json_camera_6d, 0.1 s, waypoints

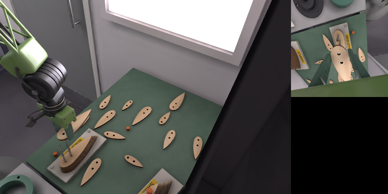R -274 125 760, -4 71 70, -84 -41 36, 48. Camera 827, 4 -71 -70
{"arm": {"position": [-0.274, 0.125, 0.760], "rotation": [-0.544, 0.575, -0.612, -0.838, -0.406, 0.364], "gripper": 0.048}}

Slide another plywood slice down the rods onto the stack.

{"arm": {"position": [-0.291, 0.149, 0.753], "rotation": [-0.544, 0.570, -0.616, -0.838, -0.407, 0.363], "gripper": 0.045}}
